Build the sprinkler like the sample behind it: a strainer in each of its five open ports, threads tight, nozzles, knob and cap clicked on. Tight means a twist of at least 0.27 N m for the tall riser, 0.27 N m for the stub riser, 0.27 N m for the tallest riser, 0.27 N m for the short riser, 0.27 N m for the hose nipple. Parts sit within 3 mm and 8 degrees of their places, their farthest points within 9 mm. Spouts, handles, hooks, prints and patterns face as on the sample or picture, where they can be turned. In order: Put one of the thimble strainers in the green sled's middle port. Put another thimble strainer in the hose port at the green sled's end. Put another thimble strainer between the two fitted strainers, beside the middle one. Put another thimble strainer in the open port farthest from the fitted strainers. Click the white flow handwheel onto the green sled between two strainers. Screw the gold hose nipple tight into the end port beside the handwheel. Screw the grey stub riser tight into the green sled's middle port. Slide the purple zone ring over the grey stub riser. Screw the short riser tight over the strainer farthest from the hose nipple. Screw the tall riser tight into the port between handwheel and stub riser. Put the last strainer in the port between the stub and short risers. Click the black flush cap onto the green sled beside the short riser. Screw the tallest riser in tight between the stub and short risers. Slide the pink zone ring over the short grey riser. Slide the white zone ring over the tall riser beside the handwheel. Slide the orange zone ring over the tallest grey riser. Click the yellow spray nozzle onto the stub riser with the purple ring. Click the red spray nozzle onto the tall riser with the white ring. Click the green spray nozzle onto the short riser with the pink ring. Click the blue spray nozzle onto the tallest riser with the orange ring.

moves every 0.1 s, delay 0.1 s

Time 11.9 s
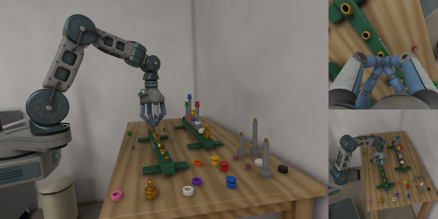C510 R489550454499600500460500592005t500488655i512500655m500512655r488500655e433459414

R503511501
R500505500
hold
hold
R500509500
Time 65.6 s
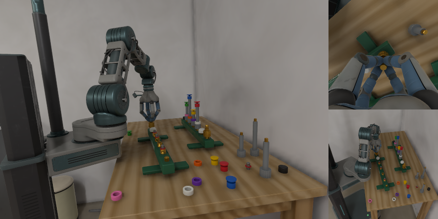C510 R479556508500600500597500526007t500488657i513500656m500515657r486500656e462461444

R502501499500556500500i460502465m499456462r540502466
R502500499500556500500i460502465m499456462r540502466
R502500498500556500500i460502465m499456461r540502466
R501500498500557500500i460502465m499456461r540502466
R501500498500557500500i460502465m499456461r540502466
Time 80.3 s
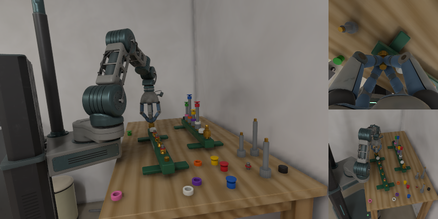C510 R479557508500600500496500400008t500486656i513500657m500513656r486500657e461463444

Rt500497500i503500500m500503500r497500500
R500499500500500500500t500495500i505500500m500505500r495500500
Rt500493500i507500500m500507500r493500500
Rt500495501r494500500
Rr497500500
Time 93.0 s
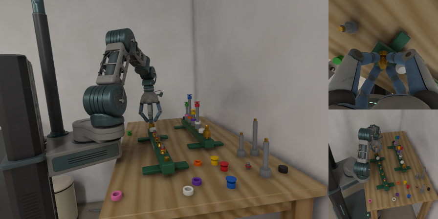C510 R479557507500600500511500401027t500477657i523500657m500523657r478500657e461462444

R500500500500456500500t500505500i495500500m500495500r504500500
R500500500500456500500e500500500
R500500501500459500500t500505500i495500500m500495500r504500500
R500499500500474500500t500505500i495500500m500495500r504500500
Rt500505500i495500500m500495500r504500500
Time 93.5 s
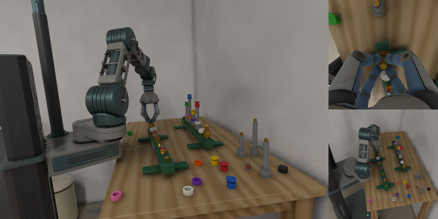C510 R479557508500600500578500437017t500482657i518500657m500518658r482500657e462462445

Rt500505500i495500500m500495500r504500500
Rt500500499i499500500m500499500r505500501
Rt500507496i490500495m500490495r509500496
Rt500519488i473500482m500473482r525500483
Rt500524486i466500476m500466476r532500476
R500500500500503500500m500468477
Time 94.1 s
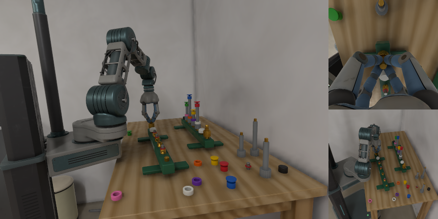C510 R479557508500600500580500440010t500486657i514500658m500514657r486500657e462461445

R500499500500518500500t500523485i466500475m500467475r532500476
R500499500500535500500t500522486i467500476m500467476r531500477
R500499500500543500500t500524485i464500473m500465474r534500474
R500499500500545500500t500527482i461500469m500461469r537500470
R500499500500545500500t500529480i458500464m500458464r540500465e497503498
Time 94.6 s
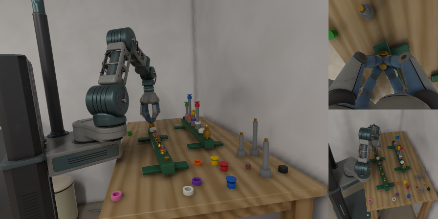C510 R479557508500600500548500412008t500486656i514500657m500514657r486500657e462462445

R500499500500542500500
R500499499500527500500
R500499499500511500500
hold
hold
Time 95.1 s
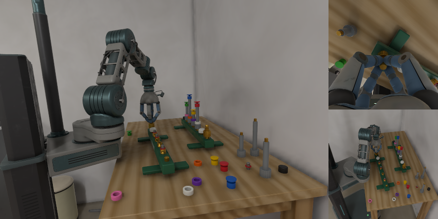C510 R479557508500600500493500400008t500486656i513500657m500513657r486500657e461463445

R500499500t500522486i466500476m500467476r533500476
Rt500508496i487500493m500488493r512500493
Rt500499500i501500500m500501500r499500500
Rt500497500i503500500m500503500r497500500
Rt500495500i505500500m500504500r496500500
Rt500493500i507500500m500507500r494500500
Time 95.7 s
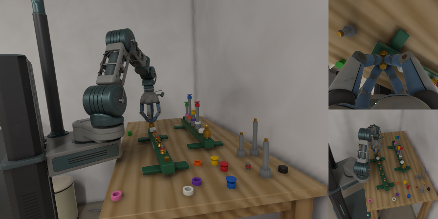C510 R479557508500600500493500400015t500483657i517500657m500517657r483500657e461463445

Rr494500500
Rm500504500r496500500
hold
hold
hold
R500500500500481500500
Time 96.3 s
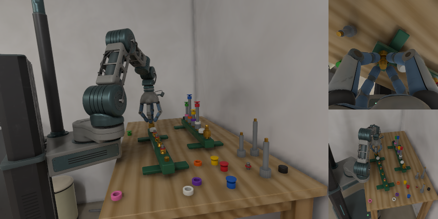C510 R479557508500600500492500400026t500477657i523500658m500522657r477500657e461463444

R500500500500463500500
R500500500500456500500
R500500500500456500500t500504500i495500500m500495500r504500500e499500499
R500500500500456500500
R500500500500459500500t500504500i495500500m500495500r504500500
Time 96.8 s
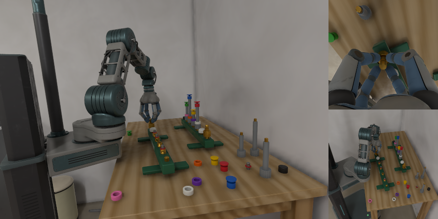C510 R479557508500600500558500418023t500479657i521500658m500521657r479500657e461462445

R501500500500474500500t500504500i495500500m500495500r505500500
R500500500t500504500i495500500m500495500
Rt500504500i495500500m500495500r505500500
Rt500499500i499500499m500499500r505500500
Rt500505497i490500495m500491495r508500496
Rt500517490i473500483m500473483r525500484
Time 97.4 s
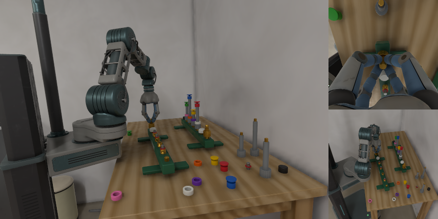C510 R479557508500600500580500440013t500483658i516500658m500515658r485500658e462461445

R500502500t500522486i465500475m500467476r532500476
R500503500500503500500t500521488i467500477r531500478
R500503500500518501500t500521487i466500475m500467476r532500476
R500503500500535501500t500524485i462500471m500464472r536500472
R500503500500543500500t500526482i459500466m500460467r539500467
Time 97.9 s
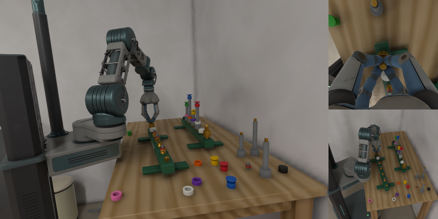C510 R479557508500600500562500421008t500485656i513500657m500513657r486500657e462462445

R500503500500545500500t500528481i458500464m500459465r540500465
R500502501500546500500m500460466e497505500
R500502501500544500500i458500465
R500502501500528500500
R500502501500511500500
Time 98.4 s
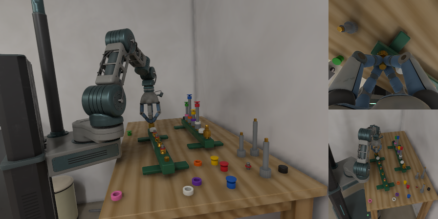C510 R479557507500600500498500400008t500485656i513500656m500512656r486500656e461463444

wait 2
R500500501t500515492i477500486m500478486r523500486
R499499501t500501500i499500500m500500501r499500500
Rt500498500i502500500m500502500r498500500
R500499501t500496500i504500500m500504500r496500500
Rt500494500i507500499m500507499r495500500
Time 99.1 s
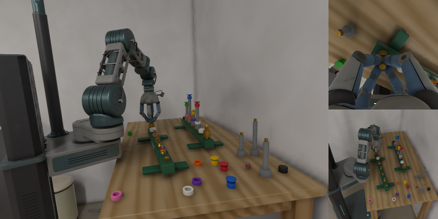C510 R479557507500600500494500400012t500483657i515500658m500514658r484500657e461463444

Rt500494500i508500499m500508499r494500500
R500500500t500497500i505500500m500506500r496500500
Rt500500501
Rt500500501m500501501
hold
hold
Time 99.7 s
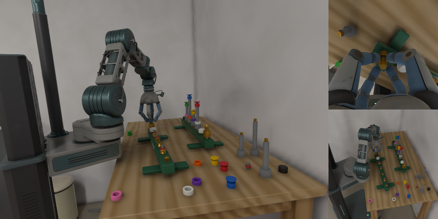C510 R479557508500600500493500400026t500477658i522500657m500523657r478500657e461463444

R499489502500497500500t500498500i502500500m500502500r498500500
R498478507500490500500
R497476517500475500500
R494481527500461500500
R493489533500453500500
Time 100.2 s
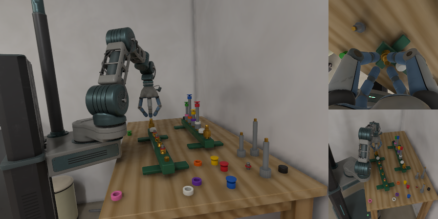C510 R479549513500600500520500402030t500476658i524500657m500525657r476500657e461461445

R492497534500450500500e505509529
R492503533500449500500e503513530
R493508533500450500500
R493514532500453500500
R494519528500458500500
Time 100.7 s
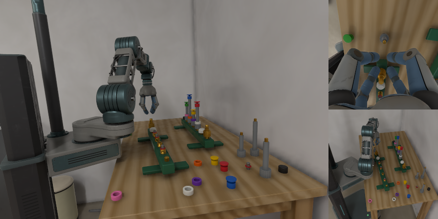C510 R475549531500600500590500457030t500476658i524500657m500525657r476500657e465466460

R496521517501473500500
R498520506501489500500
R500512501
R500504500
hold
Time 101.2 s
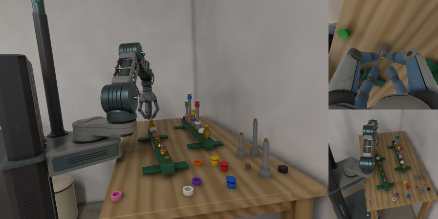C510 R474558538500600500599500490030t500476658i524500657m500525657r476500657e466471470

hold
hold
hold
R501515500
R501531500
R501537500
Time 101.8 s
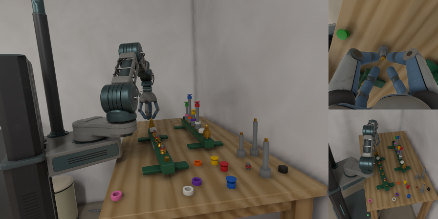C510 R474560537500600500599500489030t500476658i524500657m500525657r476500657e466471470

R500532500
R500519499e499511502
Re499506499
hold
R500500501t500505500i496500500m500495500r504500500
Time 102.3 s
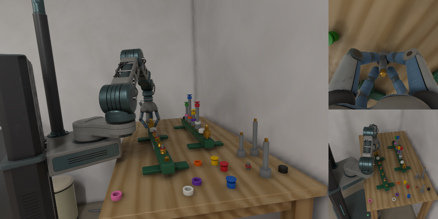C510 R474574537500600500599500489030t500476658i524500657m500525657r476500657e466477473

hold
Rt500505500m500495500r504500500
Rt500505500i496500500m500495500r504500500
Rt500505500i496500500m500495500r504500500
Rt500505500i496500500m500495500r504500500
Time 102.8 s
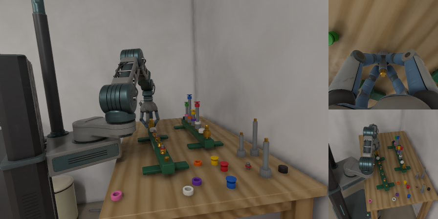C510 R474574538500600500599500489019t500482658i520500657m500519657r480500657e466477473

Ri496500500m500498500r504500500
Rt500500499i496500500m500500499r502500500
Ri498500500m500500499r499500500
Rt500506497i495500497m500492496r506500497
Rt500510496i490500495m500486494r512500494
Ri491500495
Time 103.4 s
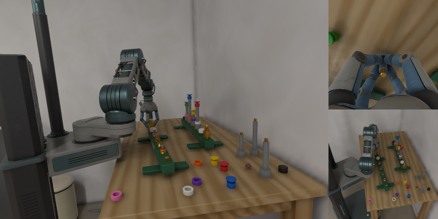C510 R474574538500600500599500489013t500485657i516500657m500517657r483500657e466477473

Rm500488495
hold
Ri491500495
Rm500487494
hold
R500498499t500511495i486500493m500483492r516500492
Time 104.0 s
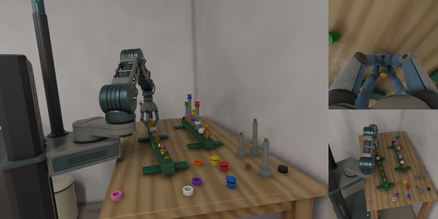C510 R474574538500600500599500489012t500486657i515500657m500516658r484500657e466477473

R500486499500499500500t500519490i475500485m500472483r527500484
R500473498500497500500t500526483i465500474m500462472r537500473
R502460492500490500500t500526483i465500473m500461471r537500472
R504452485500482500500t500526482i465500472m500461470r537500471
R506451476500472500500t500527482i463500471m500459468r539500469
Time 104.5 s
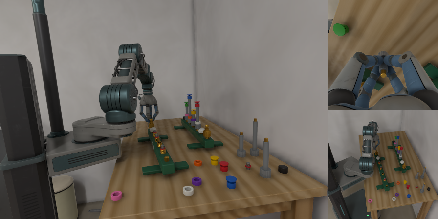C510 R475560535500600500600500500010t500487657i514500656m500515657r485500657e466472469

R507456468499462500500t500530479i460500467m500457464r542500465
R509464461499453500500
R511471456499448500500
R511478454499445500500
R511484454499444500500
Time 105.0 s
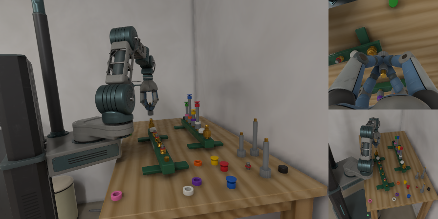C510 R479540515500600501569499572010t500487657i514500656m500515657r485500657e464459449

R511490454499444500500e491491460
R511493454499444500500
R511496453499444500500
R512499454499444500500
R512502454499444500500
